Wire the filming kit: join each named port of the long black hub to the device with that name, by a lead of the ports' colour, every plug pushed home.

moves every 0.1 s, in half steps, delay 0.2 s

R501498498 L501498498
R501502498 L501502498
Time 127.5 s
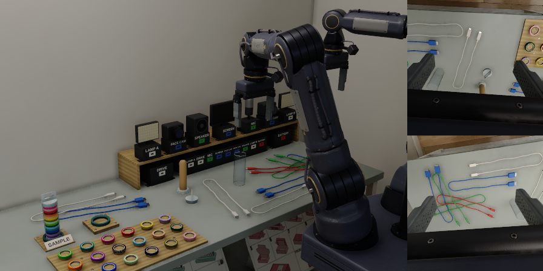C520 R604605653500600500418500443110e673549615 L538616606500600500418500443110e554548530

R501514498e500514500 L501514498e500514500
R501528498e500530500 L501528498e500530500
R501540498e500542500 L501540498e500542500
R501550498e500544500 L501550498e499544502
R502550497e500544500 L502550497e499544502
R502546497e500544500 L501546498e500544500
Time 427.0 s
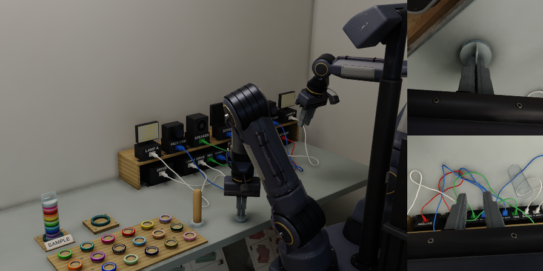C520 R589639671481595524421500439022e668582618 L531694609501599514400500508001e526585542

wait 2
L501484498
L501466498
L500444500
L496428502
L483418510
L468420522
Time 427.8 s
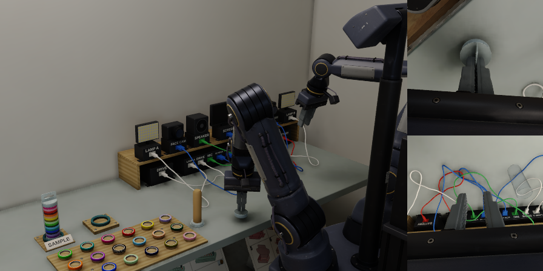C520 R589639671481595524421500439022e668582618 L531686609501599514400499508001e530583535

L444440539
L424460554500498500500
L408480563
L403494567
L401500565
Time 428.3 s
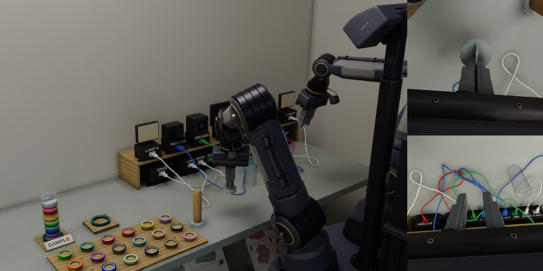C520 R589639671481595524420500439022e668582618 L517670619501599514400500507001e526584540

L400502567501498503500e443540568
L409514561
L428532552502498501500
L456550533
L481560514
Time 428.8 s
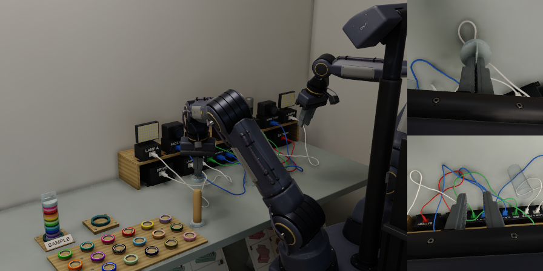C520 R589639671481595524421500439022e668582618 L492672636500599513400500506001e513594557

L497564501
L501564498
L501556498
L501546498500500500500
L501532498
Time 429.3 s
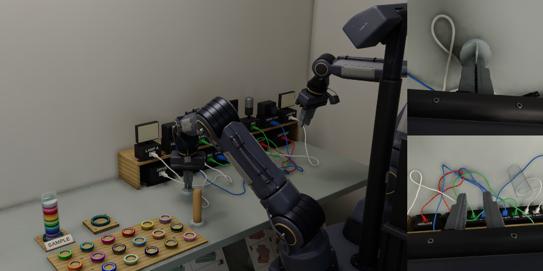C520 R589639671481595524421500439022e668582618 L488688639500599514400500505001e509599562

L503520499
L503508499
hold
hold
L501500498500500500523
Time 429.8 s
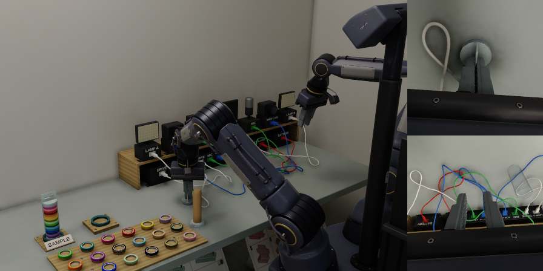C520 R589639671481595524421500439022e668582618 L488694639500599514400500505001e508601563

hold
hold
hold
hold
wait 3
L501498498
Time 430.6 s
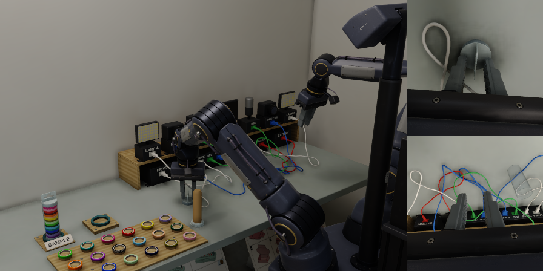C520 R589639671481595524421500439022e668582618 L488695639500599514400500505024e508601563

hold
L501490498
L501476498
L501454498
L502434497500498500500
L502416490500492500500
L504406481500482500500
L506406463500470500500
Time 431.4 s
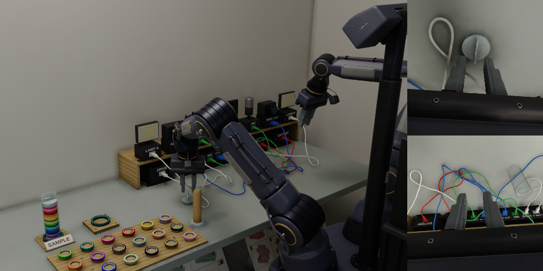C520 R589639671481595524421500439022e668582618 L488684638500599514400499504024e511597559

L509406441500458500500
L515426418500448500500
L521454396498444499500
L521478388498448499532
L521488393500454500500
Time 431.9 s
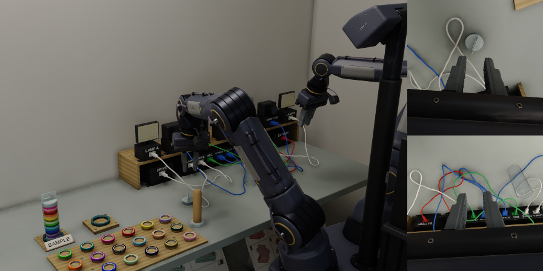C520 R589639671481595524421500439022e668582618 L491662624495599514405499470024e524586543

L517492412500464500500
L512494440498476499500
L507496466498486499500
hold
hold
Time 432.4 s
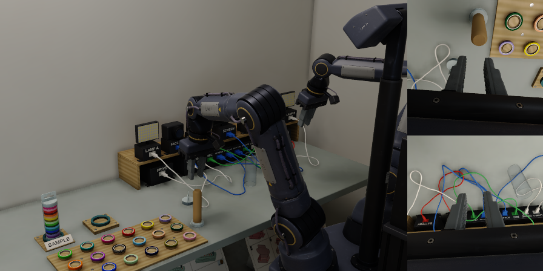C520 R589639671481595524421500439022e668582618 L495659602491599511420500440024e535582528

L500500500500500500500
hold
L501498498
hold
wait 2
L503510499
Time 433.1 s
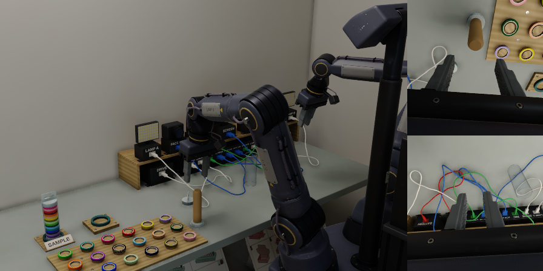C520 R589639671481595524421500439022e668582618 L495659601491599511421500439056e535582527

L503526499
L503542499
L502552497
L502558497
L501556498501500498497
L501546498
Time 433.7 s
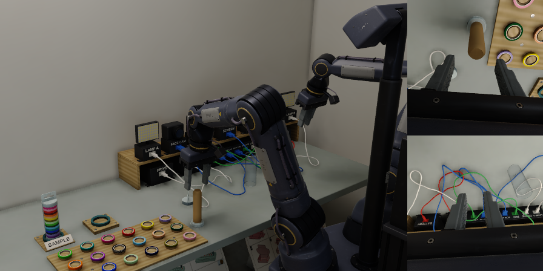C520 R589639671481595524421500439022e668582618 L495669601491599511421500439056e533582530

L501532498
L501516498500500500497
L501504498499500502497
L501498498501500503497
L503498499502500501497
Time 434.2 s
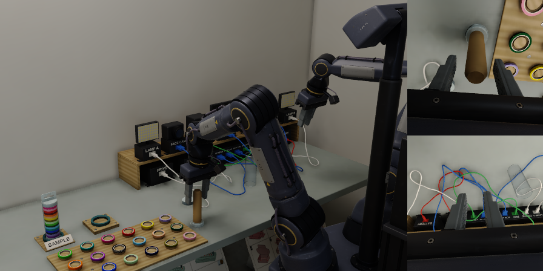C520 R589639671481595524421500439022e668582618 L495678601492599511421501439050e530583533

L501498498500500500497
L501498498500500500497
L501498498500500500497
L501498498500500500497
L501498498500500500497
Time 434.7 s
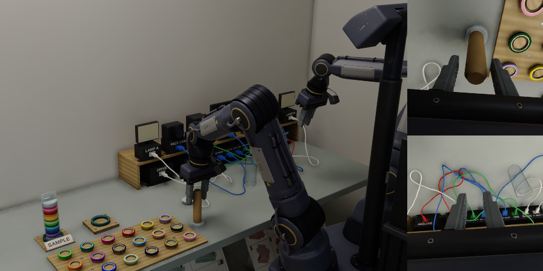C520 R589639671481595524421500439022e668582618 L495678601492599511421500439042e530583532

L501498498500500500497
L501498498500500500497
L501500498500500500497
L501500498500500500497
L501498498500500500497
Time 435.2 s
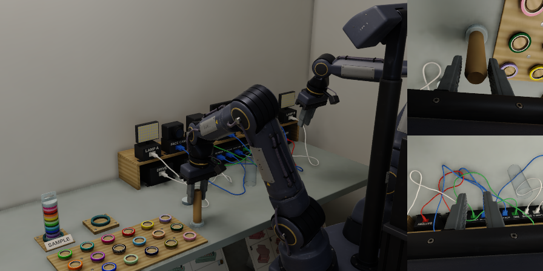C520 R589639671481595524421500439022e668582618 L495678601492599511421500439035e530583532

L501498498500500500497
L503498499500500500497
L503498499500500500497
L501498498502500501497
L501498498502500501497
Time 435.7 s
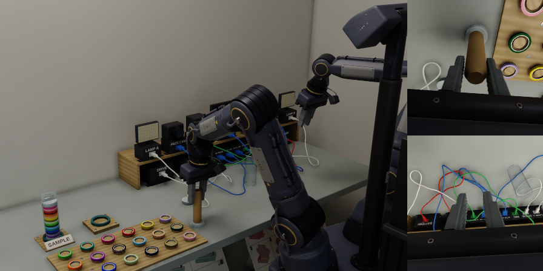C520 R589639671481595524421500439022e668582618 L495678601492599511421500439027e530583533

hold
L501500498500500500497
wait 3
L501500498500500500497
hold
hold
L501486498
L501468498
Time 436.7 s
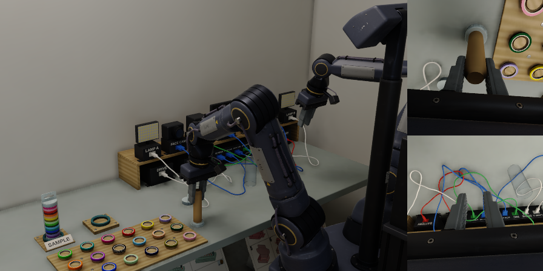C520 R589639671481595524421500439022e668582618 L495678601492599511421500439026e530583532

L502446501
L502432501
L500422507
L499422516
L497426537
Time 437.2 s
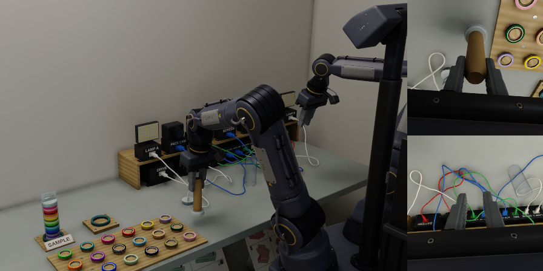C520 R589639671481595524421500439022e668582618 L495664602492599511421500439026e534582529

L495432557
L493450580
L492470596
L491486608
L489496611e454532597
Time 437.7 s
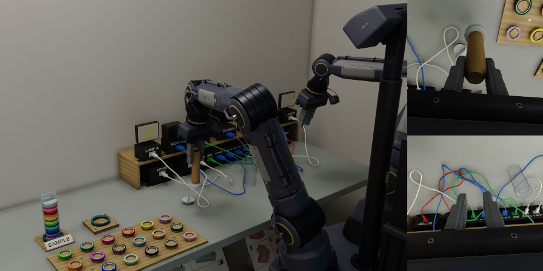C520 R589639671481595524420500439022e668582618 L493649619492599511421500439026e527584540

L489500611
L489502611
L491514601
L492530585
L495548550
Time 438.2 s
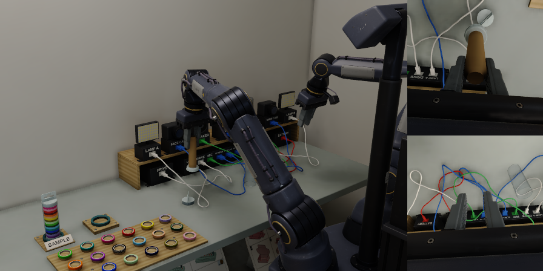C520 R589639671481595524421500439022e668582618 L490650648492599511421500439026e519594567

L497558518
L499562502
L500560500
L501560498
L501560498
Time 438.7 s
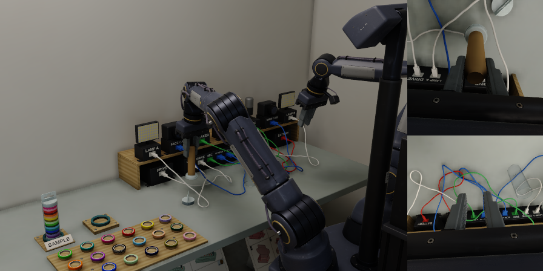C520 R589639671481595524421500439022e668582618 L489665655492599511421500439026e516599574

L499552497
L499540497
L502526497
L502518497
L501508498
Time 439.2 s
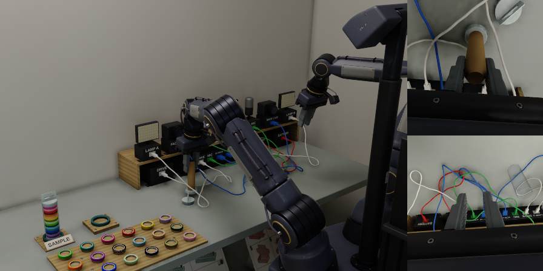C520 R589639671481595524421500439022e668582618 L490677655492599511421500439026e515601575

hold
hold
L501498498
hold
hold
hold
L501498498500500500522
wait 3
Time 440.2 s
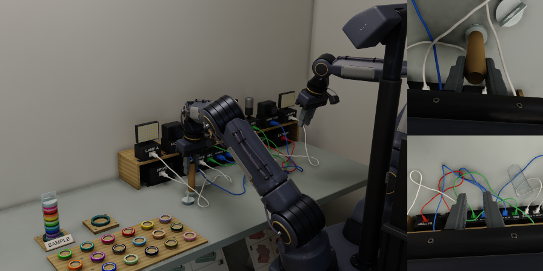C520 R589639671481595524421500439022e668582618 L490678655492599511421500439026e514601575

hold
hold
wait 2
L501494498
L501482498
L500464500
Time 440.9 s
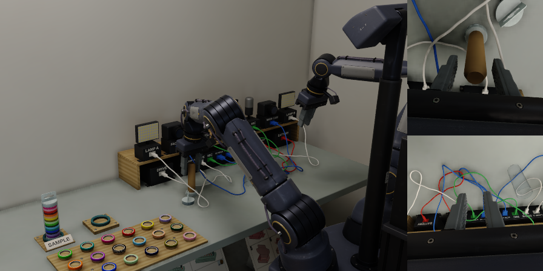C520 R589639671481595524421500439022e668582618 L490678655492599511421500439048e515601575

L500442500
L503426495502500501500
L508414488503500502500
L518416474508500506500
L536422452515500513500
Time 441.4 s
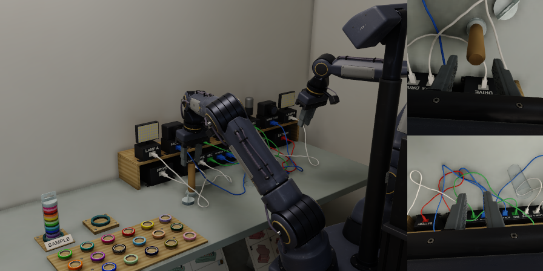C520 R589639671481595524421500439022e668582618 L490665655491599512421500439048e517597572

L550426435522500518500
L552432432524500519500
L543444442520500516497
L530456460516500511500
L516468480510500507500
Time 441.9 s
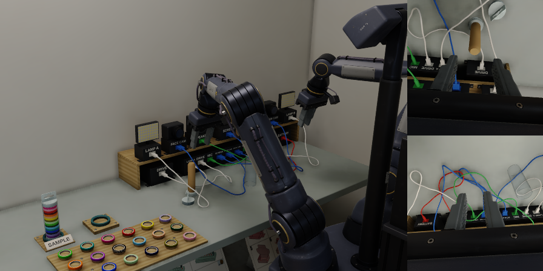C520 R589639671481595524421500439022e668582618 L500646641478594528421500439048e529584546

L506484492
hold
hold
L501498498
hold
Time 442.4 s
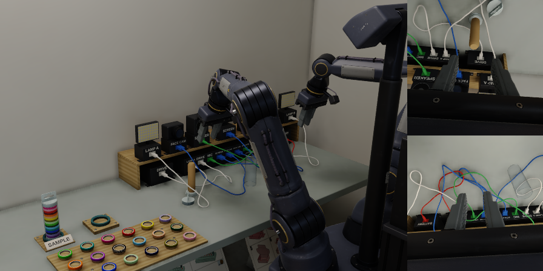C520 R589639671481595524420500439022e668582618 L503640637474591533421500439045e531582541

hold
hold
hold
hold
hold
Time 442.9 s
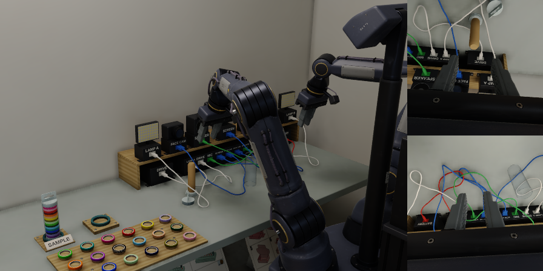C520 R589639671481595524421500439022e668582618 L503640637475591533421500439045e531582541

hold
hold
hold
hold
hold
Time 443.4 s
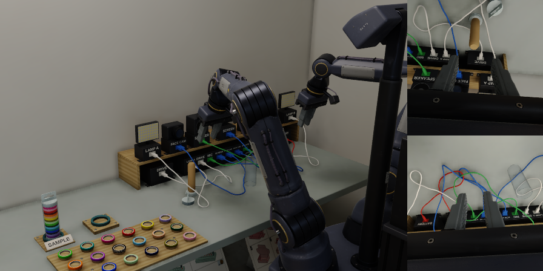C520 R589639671481595524421500439022e668582618 L503640637475591533421500439045e531582541

done
